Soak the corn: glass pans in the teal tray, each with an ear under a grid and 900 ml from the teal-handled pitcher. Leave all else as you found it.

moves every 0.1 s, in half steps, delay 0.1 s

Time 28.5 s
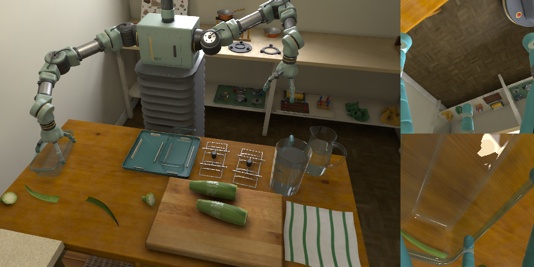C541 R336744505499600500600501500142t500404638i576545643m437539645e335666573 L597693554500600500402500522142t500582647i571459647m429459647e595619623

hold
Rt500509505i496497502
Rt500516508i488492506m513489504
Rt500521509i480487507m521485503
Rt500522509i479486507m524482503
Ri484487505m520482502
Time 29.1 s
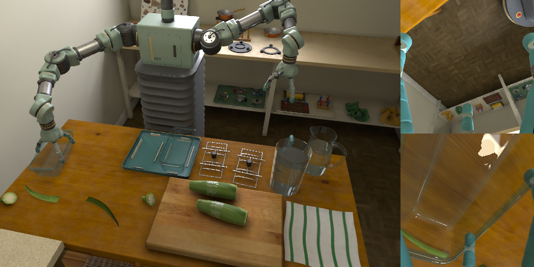C541 R336744505499600500600501500142t500407640i568543646m444538646e335666573 L597693554500600500402500522142t500582647i571459647m429459647e595619623

Ri490487504m515482502
Ri487488504m516483502
hold
hold
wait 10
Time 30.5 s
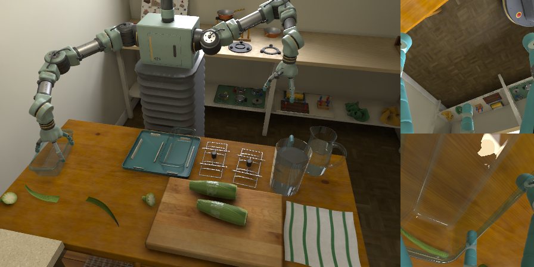C541 R336744505499600500600501499139t500406640i561541648m449539646e335666573 L597693554500600500402500522142t500582647i571459647m429459647e595619623

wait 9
R502500504
R504484503
R509462505
R527432505499502498500
R547410506498504501500
R583416511498506501500
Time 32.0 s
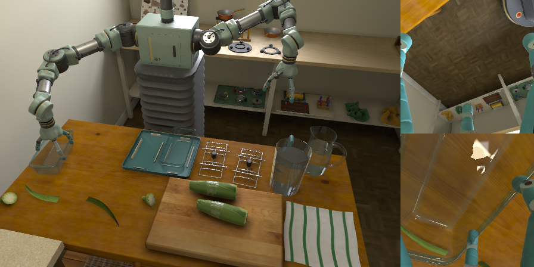C541 R337740505500600500600500499134t500406640i556539649m451539647e334663574 L596693553500600501402500522142t500582647i571459647m429459647e595619623

R610440515501506502500
R626466517500506500500
R630482517500506500500
R630490517500508500500i497491502m511481502e530498461
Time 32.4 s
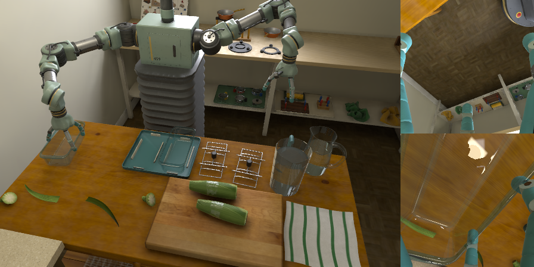C541 R355729508500600500600500496134t500406640i556539649m451539647e333657574 L597693554500600500402500522142t500582647i571459647m429459647e595619623

R631492518e536500456
R630490517500506500500e543498450
R629490519500506500500
R631490518500508500500i496490502m510479502
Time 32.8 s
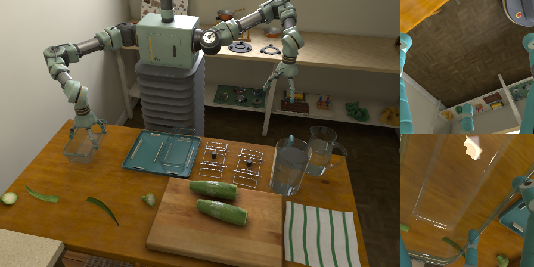C541 R379728510500600500600500491134t500406640i556540649m451540647e339657567 L597693553500600501402500522142t500582647i571459647m429459647e595619623

R629490519500506500500
R630490517500506500500
R629490517500506500500
R629490517500506500500
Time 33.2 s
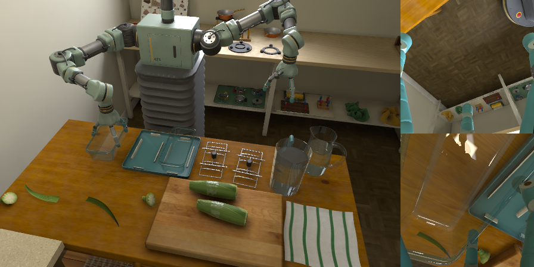C541 R404728513500600500599500487134t500406640i556540649m451539647e349659557 L597693554500600500402500522142t500582647i571459647m429459647e595620623

R629492517500506500500
R627496518501506502500
R618502518501506502500
R594514514500506500500
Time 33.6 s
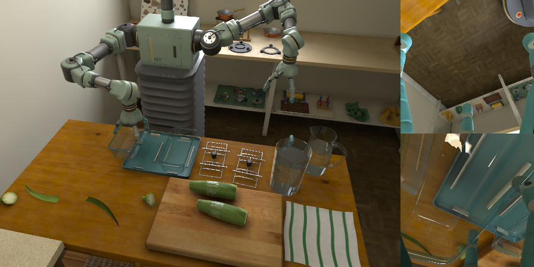C541 R428728516500600500598500483134t500406640i556539650m451539647e365661547 L597693554500600501402500522142t500582647i571459647m429459647e595620623

R563522511
R530516507
Rt500521506i485488500m518486496
R494508505t500518502i485490499m516489495
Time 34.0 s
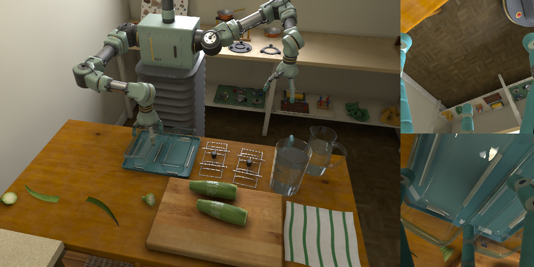C541 R443731517500600499598500480109t500425648i554533651m457526649e376665542 L597693554500600500402500522142t500582647i571459647m429459647e595620623

Rt500519500i484490497m515492495
Rt500517498i486492496m511494496
Rt500517496i485491495m512493496
Rt500518495i485491494m515492495
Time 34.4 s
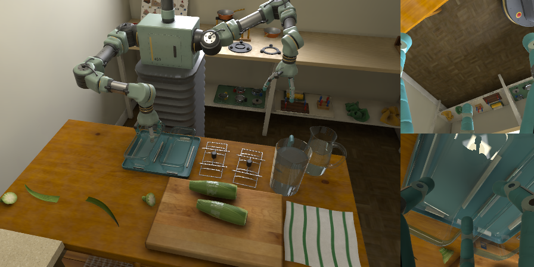C541 R442732518500600500598500480066t500447649i537521648m476514644e376666543 L597693554500600500402500522142t500582647i571459647m429459647e595620623

Rt500501499i503502500m494504504
Rt500503501i498499502m495503506
Rt500503501i499500502m495503505
Rt500505500i496498500
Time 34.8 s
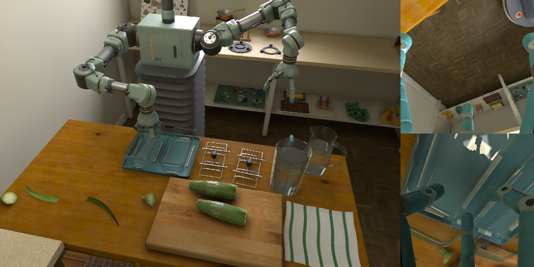C541 R442732517500600500598500480052t500458646i530517646m479512645e376666543 L597693554500600500402500522142t500582647i571459647m429459647e595620623

Rt500505500i495497500m504498500
Rt500505500i496497500m504498500
Rt500505500i496497500m504498500
Rt500505500i496497500m504497500
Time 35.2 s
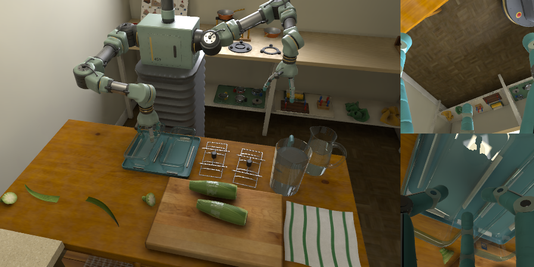C541 R442732517500600500598500480041t500465647i525514647m481511646e376666543 L597693554500600500402500522142t500582647i571459647m429459647e595620623

Rt500505500i496498500m504497500
Rt500505500i496498500m504497500
Rt500505500i495498500m504498500
Rt500505500i496498500m504498500
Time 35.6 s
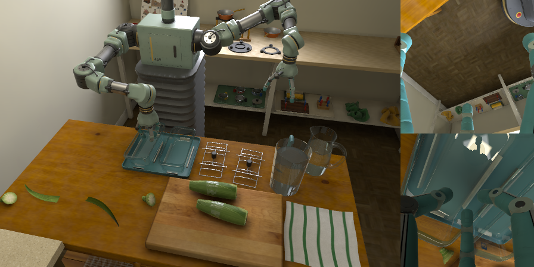C541 R442732517500600500598500480030t500471647i520511647m485508647e376666543 L597693554500600500402500522142t500582647i571459647m429459647e595620623

Rt500505500i496497500m504498500
Rt500505500i496497500m504498500
Rt500505500i496497500m505497500
Rt500505500i495498500m505497500
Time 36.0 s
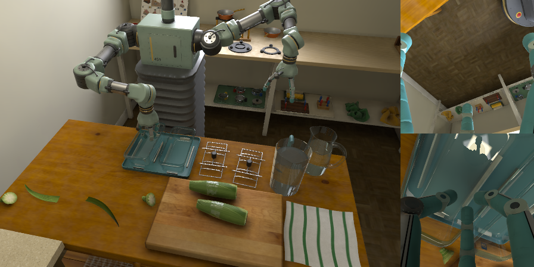C541 R442732517500600500598500480019t500477647i515509647m490506647e376666543 L597693554500600500402500522142t500582647i571459647m429459647e595620623

Rt500505500i495498500m505497500
Rt500505500i495497500m504498500
Rt500505500i495497500
Rt500505500i495497500
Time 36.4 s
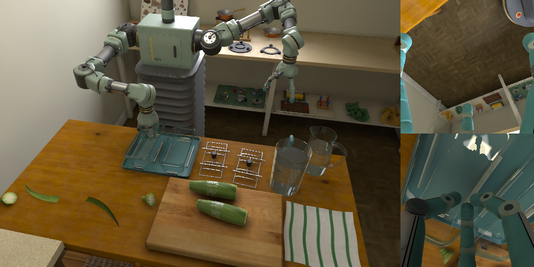C541 R442732517500600500598500480007t500483647i510506647m495503647e376666543 L597693554500600500402500522142t500582647i571459647m429459647e595620623

Rt500505500i494497499
R497500508t500505500
R492506524t500505500
R486512545t500506500
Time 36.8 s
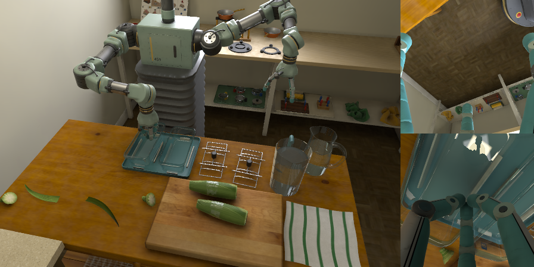C541 R442732518500600500598500480001t500489647i507504648m494502648e376666543 L597693554500600500402500522142t500582647i571459647m429459647e595620623

R480518563t500505499m503499498
R476522574t500505497i492495496m507496496
R473524578
R475522572m507496496
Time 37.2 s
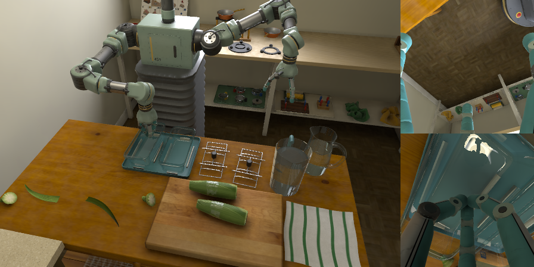C541 R439736527500600500598500480000t500492647i507504648m494503648e371669545 L597693554500600500402500522142t500582647i571459647m429459647e595620623

R478518560
R482512545
R484506526i493496496
R485502514m506497496
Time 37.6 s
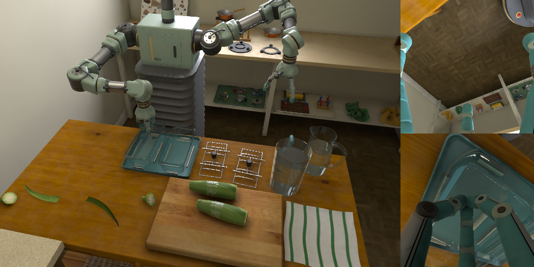C541 R435740538500600499598500480000t500491647i506503648m494503648e366673548 L597693554500600500402500522142t500582647i571459647m429459647e595620623

R484498508i494496496
R484498508
R483498506
R485498505
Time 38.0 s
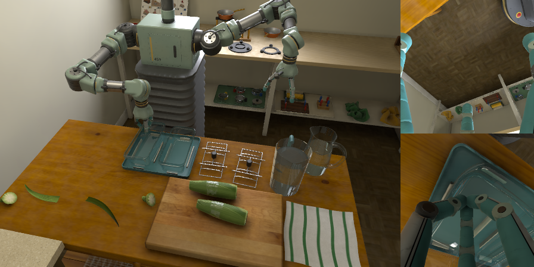C541 R432740540500600500598500480000t500492647i506503647m494503647e363673550 L597693554500600500402500522142t500582647i571459647m429459647e595620623

R487498504t500506497i491494494m509494494
Rt500511494i484490489m516490489
Rt500514492i480487485m520488485
Rt500510494i484489489m516490489
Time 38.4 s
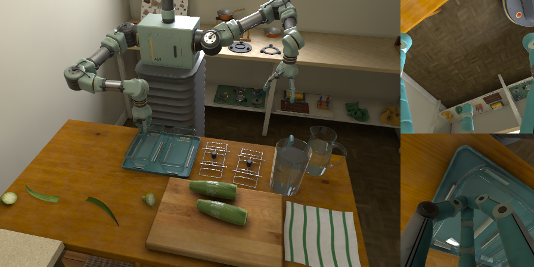C541 R431740540500600500598500480000t500494646i506504647m494503647e361673551 L597693554500600500402500522142t500582647i571459647m429459647e595620623

Rt500503498i493494495m508495495
R497500504t500500499i496496497m504498497
R504498503t500497499i500499498m500500498
R509496500t500492500i506502499m494504499
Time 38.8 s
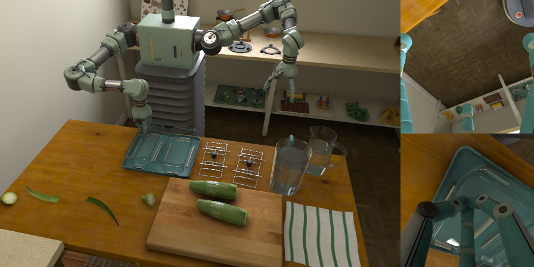C541 R431740540500600500598500480000t500493645i506504647m494504647e361673551 L597693554500600500402500522142t500582647i571459647m429459647e595620623

R513488500t500489501i510504500m491505500
R513476500t500489502m491505501
R513450500t500491503i505503501m495503501
R514426497m498501500
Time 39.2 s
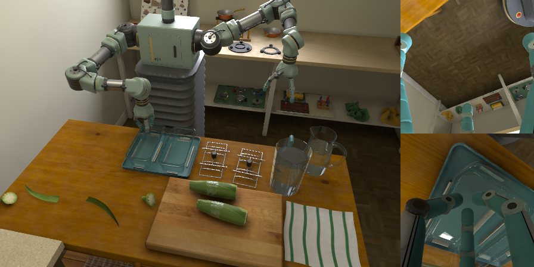C541 R433737540500600500598500480018t500483646i515508647m485509647e364672549 L597693554500600500402500522142t500582647i571459647m429459647e595620623

R516408497t500500501
R517404498t500502500m500499500
R515416499i499500499m501499500
R509436500
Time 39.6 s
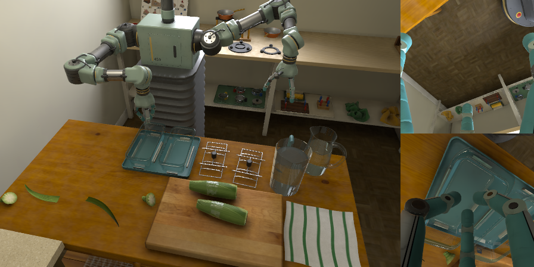C541 R436721539500600500598500480019t500482647i515508647m485509647e366662547 L597693554500600500402500522142t500582647i571459647m429459647e595620623

R504462500i499500500
Rt500501500
hold
R497498504
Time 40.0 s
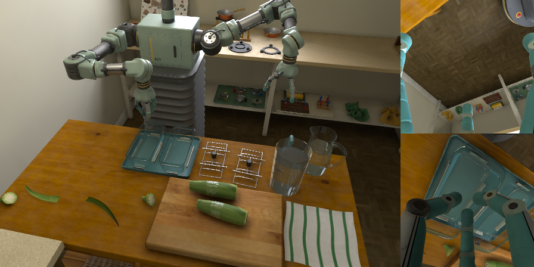C541 R438715539500600500598500480017t500484647i514508647m486508647e368657546 L597693554500600500402500522142t500582647i571459647m429459647e595620623

hold
L496492502
L491474500
L478456491
L448454474
L417464458
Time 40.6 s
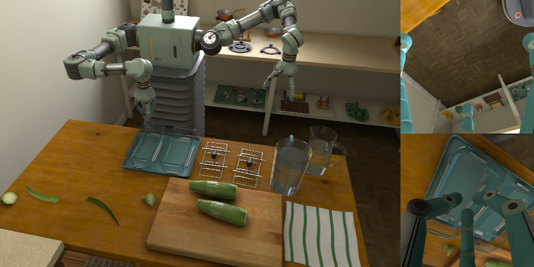C541 R438715539500600500598500480017t500484647i514508647m486508647e367657546 L595689553500600500402500522142t500582647i571459647m429459647e594618622

L397478448
L389486445
L388492443e518528404
L389494445
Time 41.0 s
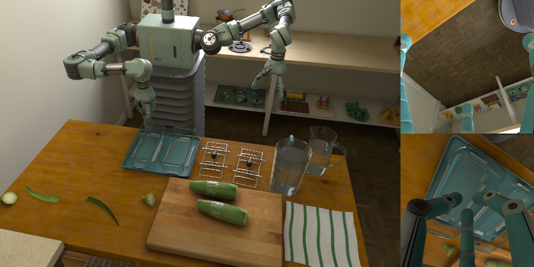C541 R437715539500600500598500480017t500484647i514508647m486508647e367657546 L579685544501600501402500522142t500582647i571459647m429459647e596617611

L396494451
L404492453
L419494462
L436494469
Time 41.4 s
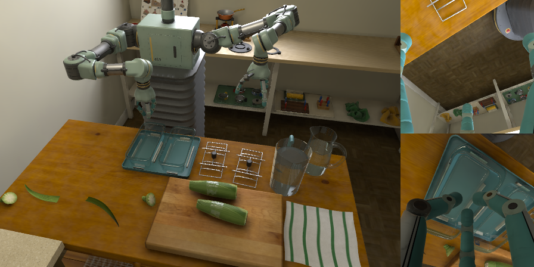C541 R438715539500600500598500480017t500484647i514508647m486508647e368657546 L559684533501600501402501522142t500582647i571459647m429459647e597623592

L460494482
L481494494
hold
hold
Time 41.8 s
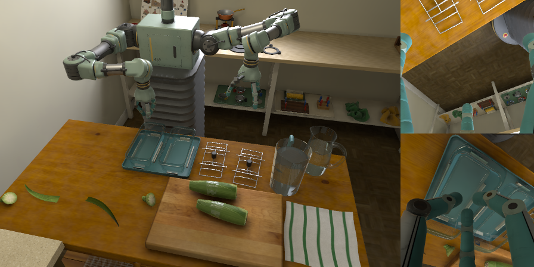C541 R437715539500600500598500480017t500484647i514508647m486508647e368657546 L551684529501600501402500522142t500582647i571459647m429459647e595623583

hold
hold
hold
L497496504
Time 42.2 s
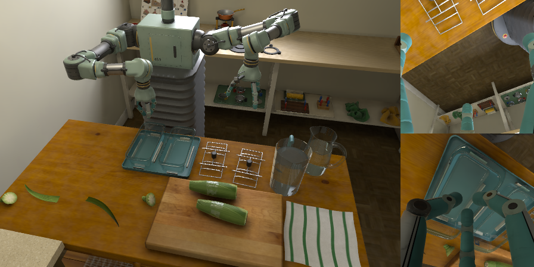C541 R438715539500600500598500480017t500484647i514508647m486508647e368657546 L551683529500600500402500522142t500582647i571459647m429459647e595623583

L496494506
hold
hold
hold
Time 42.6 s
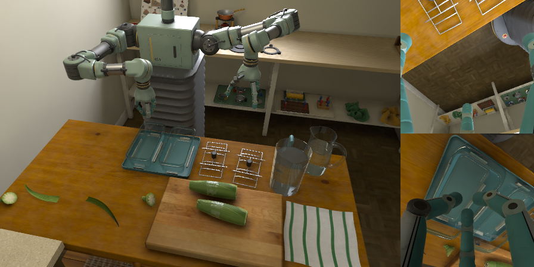C541 R437715539500600500598500480017t500484647i514508647m486508647e368657546 L550683529500600500402500522142t500582647i571459647m429459647e595623583

hold
B500501501
B499505506
B498513515
B496521525
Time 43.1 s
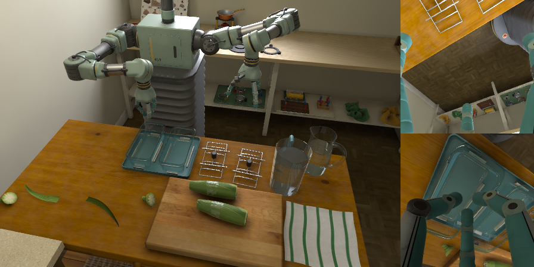C541 R439715539500600500598500481017t500484647i514508647m486508647e369657545 L552683530501600500402500521142t500582647i571459647m429459647e597623584

B494529534
B492536542
B491543550
B490548557
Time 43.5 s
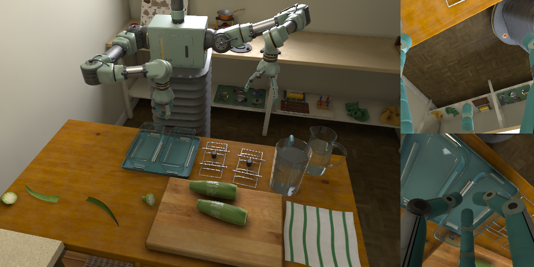C541 R463715537500600500600500492017t500484647i514508647m486508647e390657536 L576683540500600500400500510142t500582647i571459647m429459647e612623598

B489552562
B487556566
B486558568
B486559570
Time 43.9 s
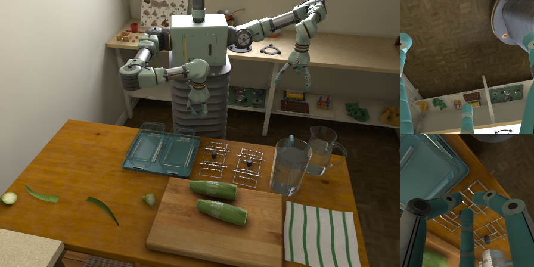C541 R504715539500600500599500511017t500484647i514508647m486508647e430657525 L615683564500600501400500491142t500582647i571459647m429459647e638623626

B486559571
B487558569
B487556566
B488553563
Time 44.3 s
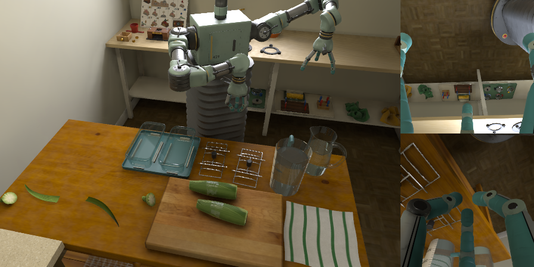C541 R548715551500600500595500532017t500484647i514508647m486508647e478657522 L651683599500600500405500470142t500582647i571459647m429459647e660623664

B489549558
B491543551
B492537544
B494530536
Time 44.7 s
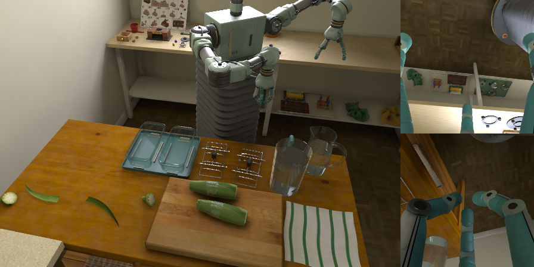C541 R580715568500600500588500547017t500484647i514508647m486508647e518657527 L674683632500600500411500455142t500582647i571459647m429459647e672622699

B496523527
B498515517
L494496496 B499507508
hold
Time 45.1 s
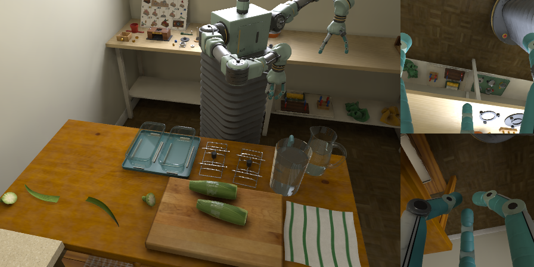C541 R593715576500600500584500554017t500484647i514508647m486508647e536657532 L681683647500600500414500448142t500582647i571459647m429459647e676622716

hold
hold
hold
hold
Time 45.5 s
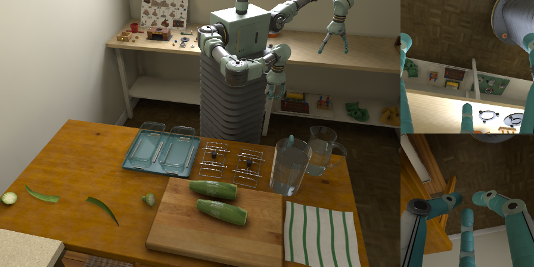C541 R592715575500600500584500554017t500484647i514508647m486508647e537657532 L680683646500600501414500448142t500582647i571459647m429459647e676622717

hold
R498498501
hold
hold
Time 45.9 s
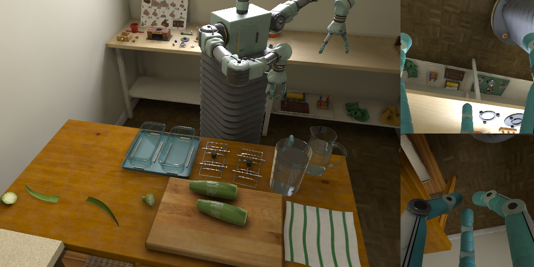C541 R593715576500600500584500554017t500484647i514508647m486508647e538657532 L681683647500600500415500448142t500582647i571459647m429459647e676623717

hold
hold
R478488491507504496500
R454478478514508493500
